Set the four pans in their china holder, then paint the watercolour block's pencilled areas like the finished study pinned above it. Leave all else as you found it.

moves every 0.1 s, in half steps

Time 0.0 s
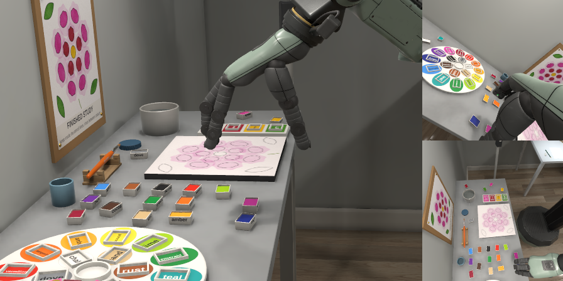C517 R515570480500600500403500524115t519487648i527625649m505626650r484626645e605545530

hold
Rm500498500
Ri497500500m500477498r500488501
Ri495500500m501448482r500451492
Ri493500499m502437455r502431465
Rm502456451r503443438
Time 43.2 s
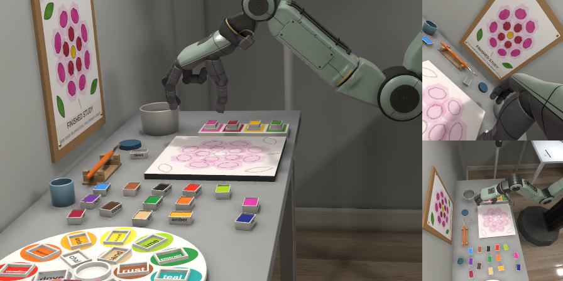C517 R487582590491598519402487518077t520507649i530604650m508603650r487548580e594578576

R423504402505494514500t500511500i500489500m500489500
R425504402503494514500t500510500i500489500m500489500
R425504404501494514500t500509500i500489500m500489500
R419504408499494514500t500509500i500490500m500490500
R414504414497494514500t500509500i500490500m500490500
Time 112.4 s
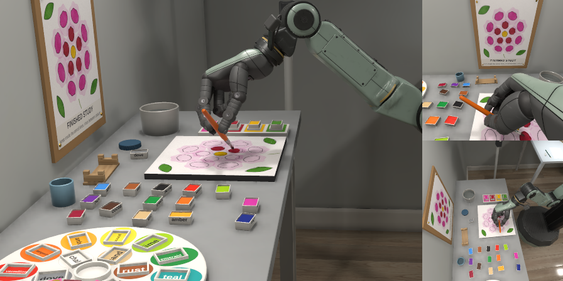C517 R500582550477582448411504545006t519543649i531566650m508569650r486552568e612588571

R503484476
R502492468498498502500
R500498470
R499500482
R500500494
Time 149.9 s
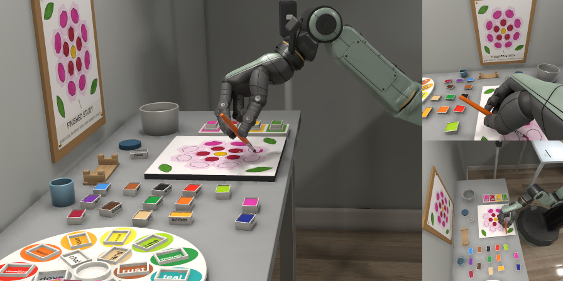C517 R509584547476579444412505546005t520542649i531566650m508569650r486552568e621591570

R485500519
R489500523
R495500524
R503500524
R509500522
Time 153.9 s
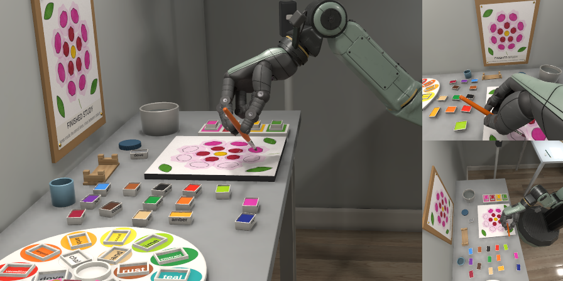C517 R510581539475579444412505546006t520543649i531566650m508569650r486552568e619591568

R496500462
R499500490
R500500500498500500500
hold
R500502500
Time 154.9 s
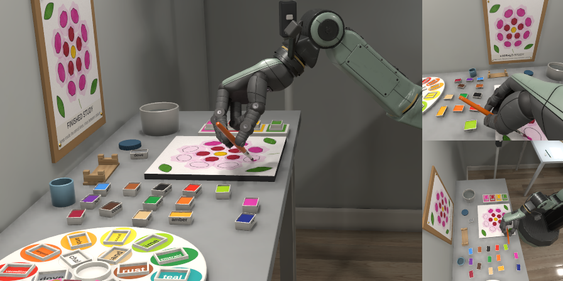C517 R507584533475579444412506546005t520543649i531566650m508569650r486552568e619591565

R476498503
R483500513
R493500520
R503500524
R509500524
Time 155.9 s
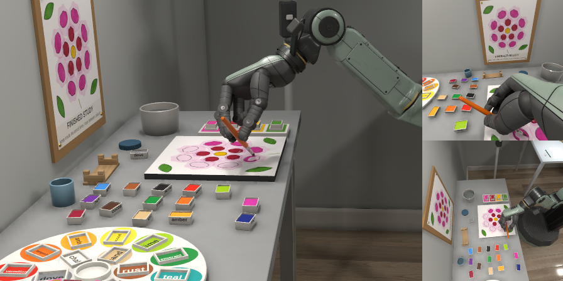C517 R509584540475579444412505547006t520543649i531566650m508569650r486552568e620591568

R511502487
R505502478
R497500472
R487500477
R479500483
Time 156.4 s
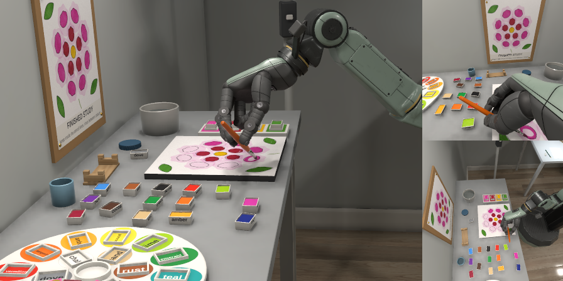C517 R509584534475579444412505546006t520543649i531566650m508569650r486552568e620591566

R476500491
R476498497
R484500509
R495500518
R505500522
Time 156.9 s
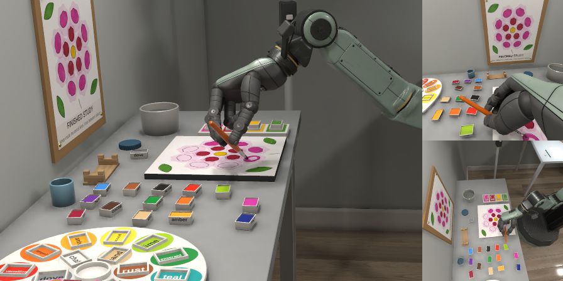C517 R505584536475579444412506547005t520542649i531566650m508569650r486552568e617590566

R513500519
R519500517
R523502513
R518500499
R509500486
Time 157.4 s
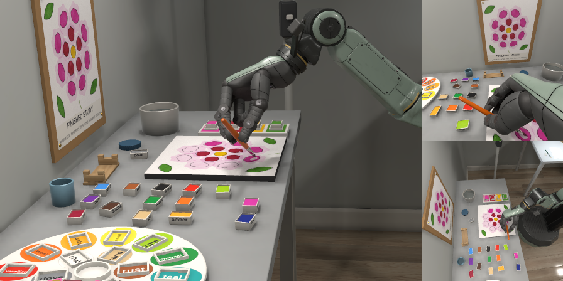C517 R509584538475579444412505547006t520543649i531566650m508569650r486552568e621591568

R499500480
R489500481
R481500485
R478500491
R486500503
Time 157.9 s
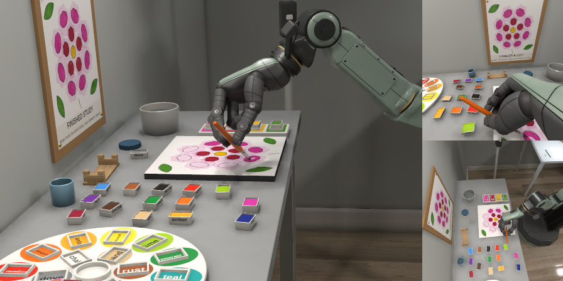C517 R505584534475579444412505546006t520543649i531566650m508569650r486552568e618590566

R501500512
R511500517
R515500517
R512502509
R508500500
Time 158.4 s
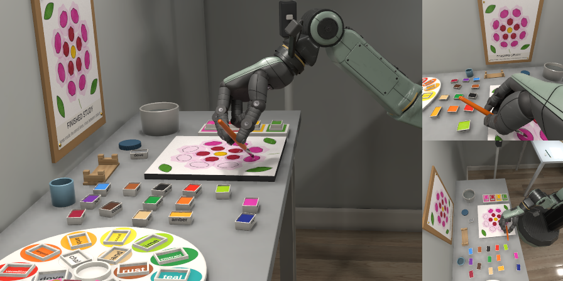C517 R508584538475579444412505546005t520543649i531566650m508569650r486552568e620591567

R497500488
R489498485
R492490494
R498482504
R482482501
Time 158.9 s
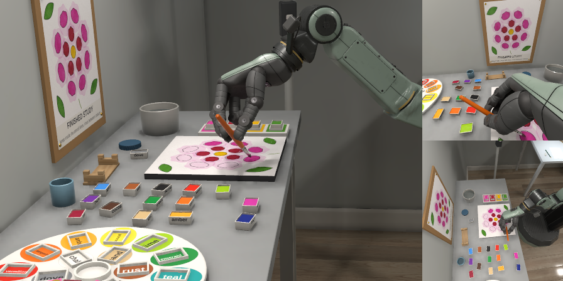C517 R506582536475579444412505547006t520543649i531566650m508569650r486552568e618590566

R462486492
R449494487
R451500486
R472500491
hold
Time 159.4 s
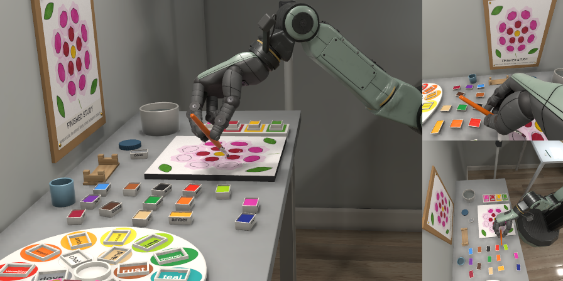C517 R496581533476579444412506546006t520543649i531566650m508569650r486552568e608586565

hold
hold
hold
R496514492t505518494i497488495m499493497
R495524484
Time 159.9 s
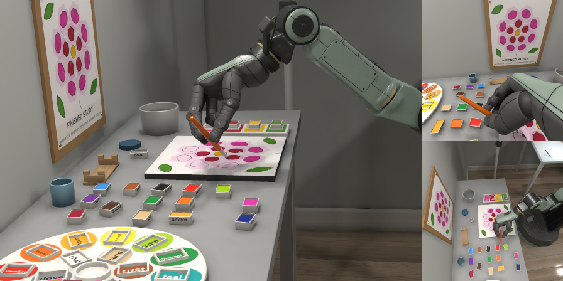C517 R496583532475579444412506546006t520542649i531566650m508569650r486552568e609587565

R509518486
R522506491
R521500489
R513500481
R497500478
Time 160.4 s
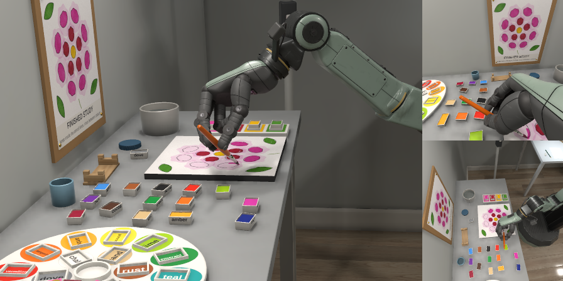C517 R499584528475579444412505547005t520542649i531566650m508568650r486552568e612588563

R485500481
R483500487
R484500493
R478500497
R472500499
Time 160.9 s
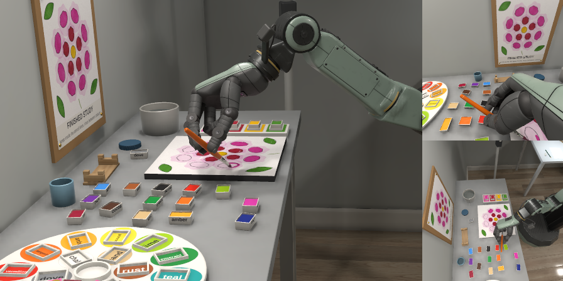C517 R494584525476579444412506546005t521542649i531566650m508568650r486552568e609586562

R474500507
R481498515t503518494m500495498
R495500520
R507500520
R517500517
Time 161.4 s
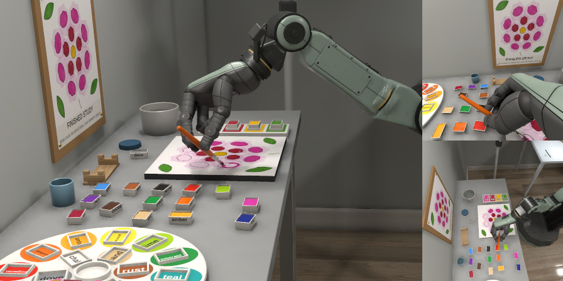C517 R492584530475579444412506546005t521542649i531566650m508568650r486552568e606585563

R521500513
R524502507
R524500499
R522500491
R515500485
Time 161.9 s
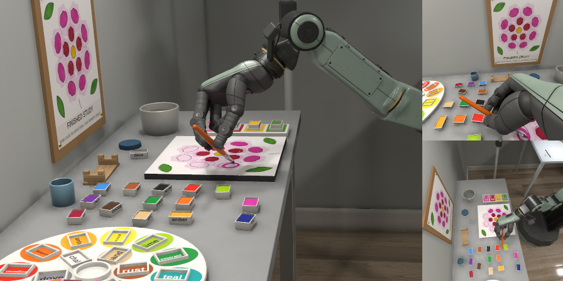C517 R498584530475579444412505547005t520542649i531566650m508568650r486552568e611588564

R503500482
R491500482
R481500487
R476500491
R474500499
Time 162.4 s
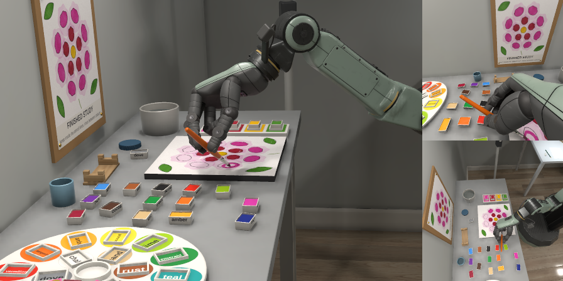C517 R494584526476579444412506546005t520542649i531566650m508568650r486552568e609586562

R478500507
R491500514
R503500518
R517500513
R524500507
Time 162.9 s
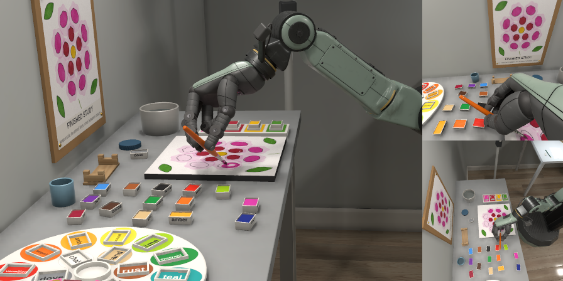C517 R494584530475579444412506546005t520542649i531566650m508568650r486552568e608586563

R524500501
R518502495
R503500490
R489500489
R482500491
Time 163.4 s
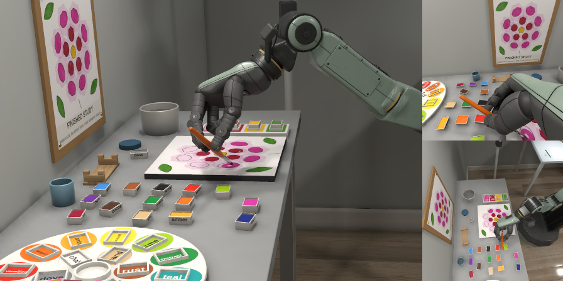C517 R496584528475579444412505547005t520542649i531566650m508568650r486552568e610587563

R480500495
R486500501
R494500506
R510500507
R522498505
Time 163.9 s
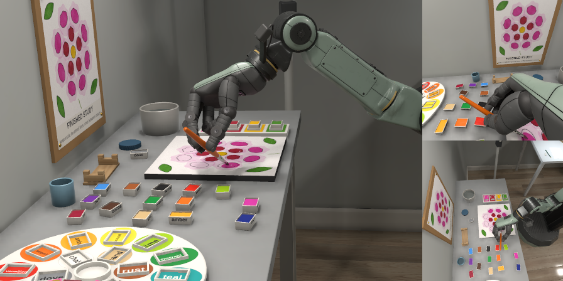C517 R495584528475579444412506547005t520542649i531566650m508568650r486552568e608586563

R516490507
R503484512
R477482517
R455486522
R445492525498502500500
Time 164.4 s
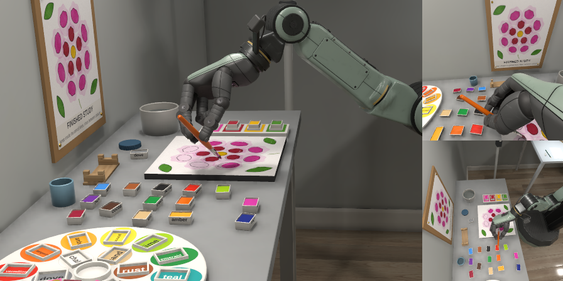C517 R490581533475579444412506547006t520542649i531566650m508568650r486552568e605585564

R449500525
R469500516
hold
hold
hold
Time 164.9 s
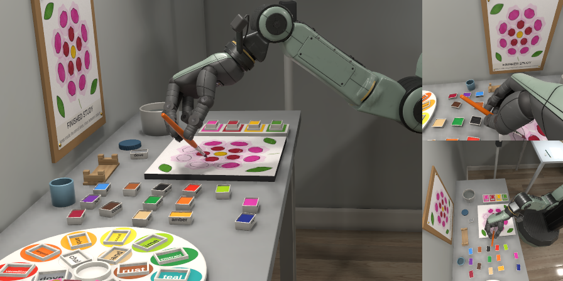C517 R484581535475578443412506547006t520542649i531566650m508568650r486552568e600582565

R494514494
R487524489
R497518482
R509504478
R509500476
